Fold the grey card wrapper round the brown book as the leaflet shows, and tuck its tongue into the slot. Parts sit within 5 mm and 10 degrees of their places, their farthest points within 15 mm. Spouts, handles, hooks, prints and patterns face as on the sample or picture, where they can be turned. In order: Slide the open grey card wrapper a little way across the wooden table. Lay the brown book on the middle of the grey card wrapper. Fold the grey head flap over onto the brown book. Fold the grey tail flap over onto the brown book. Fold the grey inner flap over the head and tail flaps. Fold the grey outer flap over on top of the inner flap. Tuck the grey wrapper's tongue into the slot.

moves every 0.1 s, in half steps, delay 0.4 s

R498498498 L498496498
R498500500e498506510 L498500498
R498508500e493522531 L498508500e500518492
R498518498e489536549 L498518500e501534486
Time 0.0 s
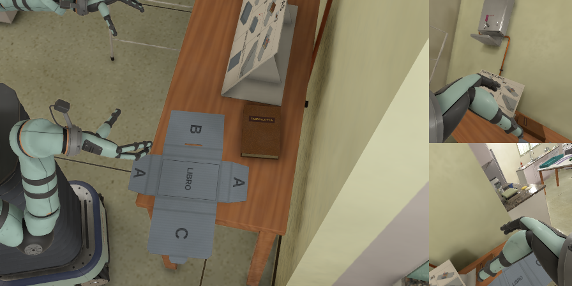C562 R453739385562532572569522431081t513490603i518589604m503590605e393787341 L438771488570537439429525434081t513510603i518411604m503411605e324784520

R498528498e492546556 L498528500e501544486
R500536500e493552558 L498534500e503552488
R500544500e491556557 L498542498e503556488
R498548498e486558552 L500548498500500500500e501558486
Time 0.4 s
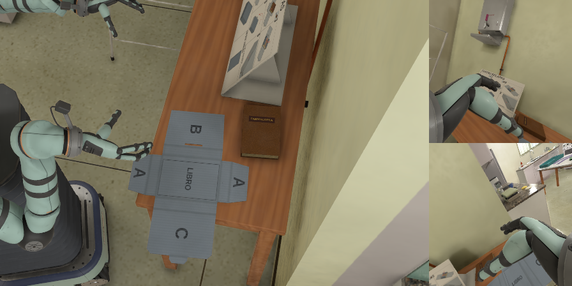C562 R453741385562532572569522431081t513490603i518589604m503590605e392789344 L438772488570537439429525434081t513510603i518411604m503411605e324786519

R498548498500500500500e486554546 L498550498e499556485
R498542498e493548541 L498542498e500550490
R498538500e497544540 L498538498e501546494
R498542500e498544534 L498538500e501548494
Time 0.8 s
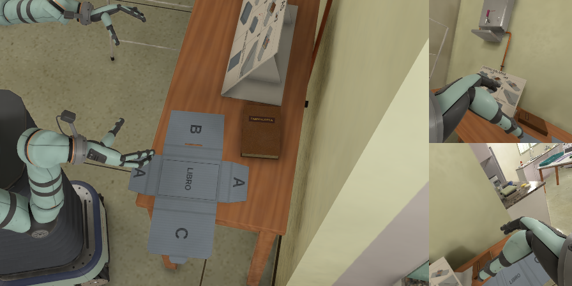C562 R454751385562533572569522431081t513490603i518589604m503590605e389800356 L438783488570538439429525434081t513510603i518411604m503411605e324797517

R502550500500500502500e501546523 L498538500e503550495
R508556500499500504500e502548511 L498540498e503548495
R509556498499500506500e503548503 L498538498500500500500e503546497
R509554498e506546501 L498534498e505544497
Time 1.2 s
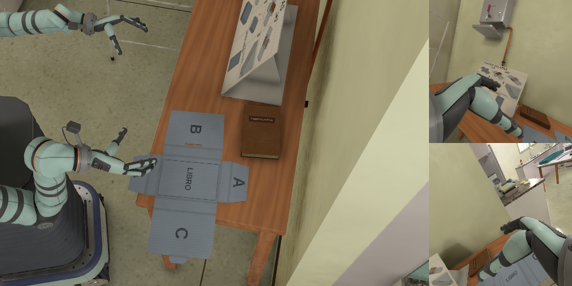C562 R454762385561533572569522431081t513490603i518589604m503590605e387811366 L438793488570538439429525434081t513510603i518411604m503411605e324808514

R508560500499502504500e502550498 L498536498500500500500e505546497
R510566500501502506500e500554498 L498540498e503548495
R510568500501500506500e500554498 L498540498e503548495
R510568500499498506500e500554498 L498538498e503548497
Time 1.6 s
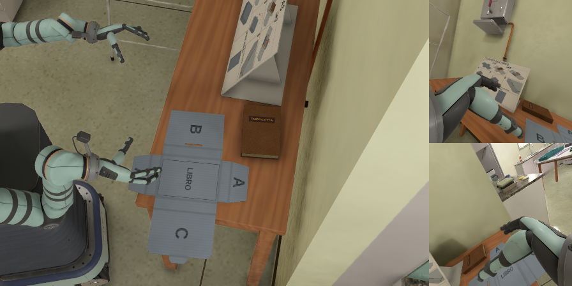C562 R455773385560535572568524431081t513490603i518589604m503590605e387822369 L438802488570538439429525434081t513510603i518411604m503411605e324819513

R510566500499500506500e502554498 L498538498e503548497
R510564500499500506500e504552501 L498536498e505548497
R508564500499500506500e505552503 L498534500e504548499
R508570500498500508500e502556500 L498536500e505548497
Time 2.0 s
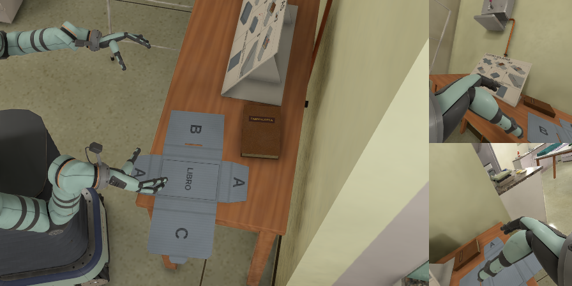C562 R458790386559538571567527430081t513490603i518589604m503590605e387834369 L438812488570538439429524434081t513510603i518411604m503411605e325830512

R510570500498500508500e502554498 L498536498e505548497
R510572500500500508500e501554496 L498534498e505548497
R508570500501500506500e500554500 L497532497e505548497
R506562499499500506500e507552506 L497528497e508548500
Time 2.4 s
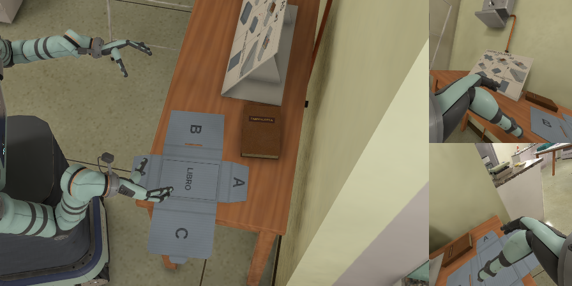C562 R461805386557542571565529430081t513490603i518589604m503590605e388846369 L438821488570538439429524434081t513510603i518411604m503411605e325840512

R506550499499500506500e517548516 L498520500500500498500e514548503
R504532499e513532513 L498510500e510534500
R500512500e503514503 Le505516497
L497496497
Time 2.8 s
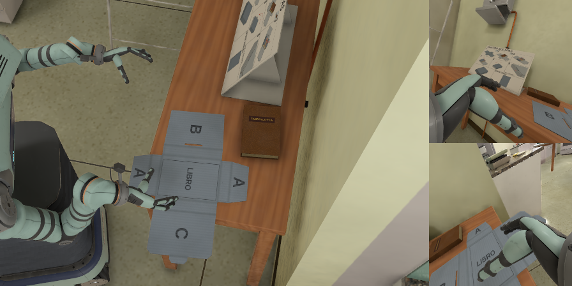C562 R463822387554545570563533430081t513490603i518589604m503590605e388858369 L438829488570538439429524434081t513510603i518411604m503411605e326851511

hold
L498500498
hold
hold
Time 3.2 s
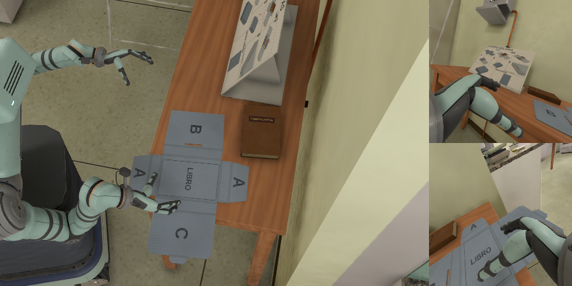C562 R464828387554547570563534430081t513490603i518589604m503590605e390865372 L438831488570538439429525434081t513510603i518411604m503411605e327858511

Rt500498500i500503499m500501500
Rt500492496i500510495m500506497
Rt498486492i500516490m500513492
Rt500483488i500517488m500514490
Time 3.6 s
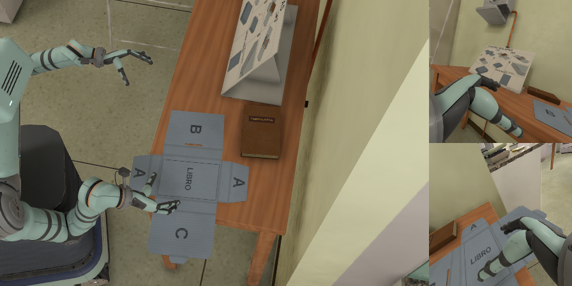C562 R464828387554547570563534430081t513490603i518589604m503590605e390865371 L438831488570537439429525434081t513510603i518411604m503411605e327858511

Rt499487489i500514489m500514489
Ri500511491m500510492
Rt501497497i500507493
Ri500505494
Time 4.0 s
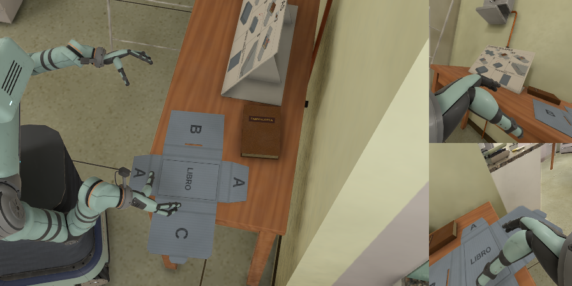C562 R464828387554547570563534430081t512482600i518596601m503595602e390865371 L438831488570537439429525434081t513510603i518411604m503411605e327858511

Ri500503495
hold
Li499500500m500507500
Ri500499500 Li497500500m500525495
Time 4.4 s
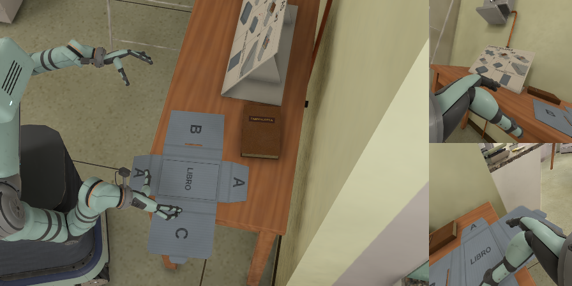C562 R464828387553547570563534430081t512470589i517610593m503610591e390865371 L438832488570538439429525434081t513510603i518411604m503411605e327858511

Li496500500m501544478
Li496500500m502543461
Lm501526464
Lm501508482
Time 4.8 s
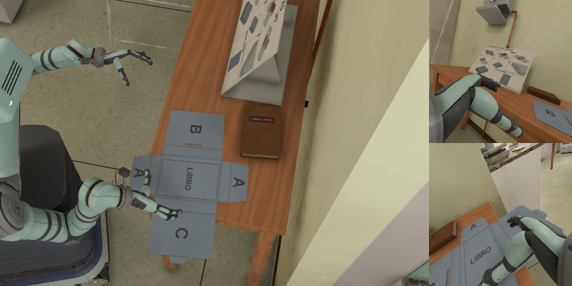C562 R464828387553547570563534430081t513469589i518612589m503611591e390865371 L438832488570538439429525434081t513510603i518411604m503412605e327858511

Lm501502492
hold
R500500498498498500500i500499500 L501498496502502500500
R504502499494494499500e509504467 L509498486507504504500
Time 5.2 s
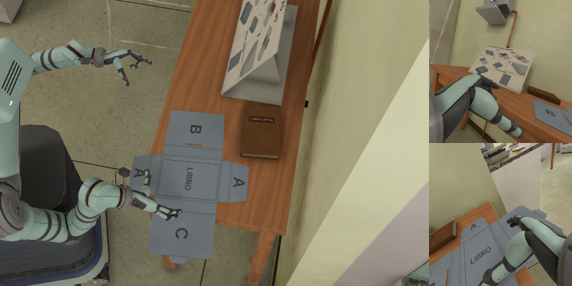C562 R464828387553547570563534430081t513469589i517610590m503611591e390865371 L438832488570538439429525434061t513510603i513412604m505463567e327858511

R508504500491488496500t500501501i500499501e516506438 L521500472515508507500
R513508499487480495500t500500501m500499501e521502416 L534500456522512511500
R515510497483476494500t500501501i500501500m500500501e521496406 L542500448526516514500
R517510498483476494500t500504503i500497501m500498501e520490408 L543500444527518516500
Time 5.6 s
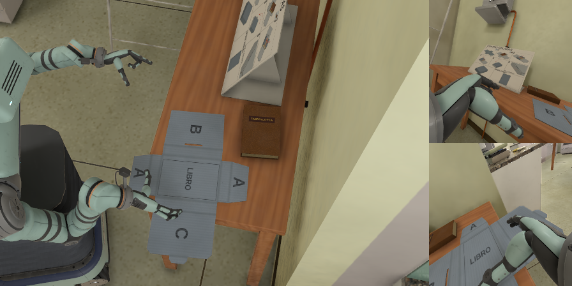C562 R464828387553548570564533430081t513469589i517609590m503611591e390865371 L439832487569539439428526435060t513511603i513412604m506464562e328858511

R517510498483474494500t500502502i500497502m500497502e519488424 L546500443527518518500
R516508500483474494500t500504503i500496503m500498501e515488442 L548498439525518518500
R519508498481474494500t500510506i500492505m500496502 L553498436525520518500
R521506498481474494500t500501501i501500500m500499501 L556496435523522517500
